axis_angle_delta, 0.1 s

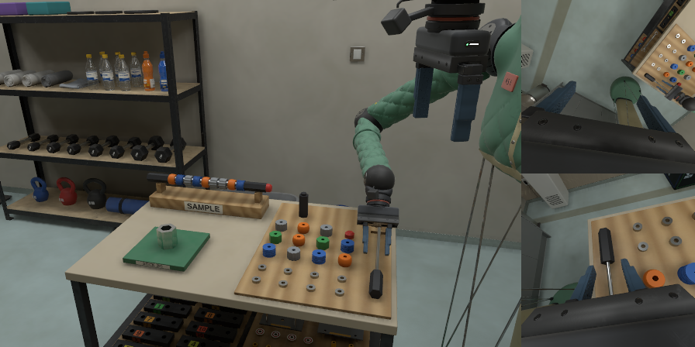R 483 13 860, 20 66 -72, 96 -29 0, 46. L 573 445 1343, 0 0 -100, 0 -100 0, 110. Base. Camera 861 1014 1503, -6 -93 -37, -100 7 -2

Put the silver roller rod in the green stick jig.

right position: -0.6 0.1 -1.0; rotation: 0.29 -0.23 -0.93 3.0
left position: 0.0 0.0 0.0; rotation: 0.92 -0.39 -0.04 0.1
base: 0.0 0.0 0.0
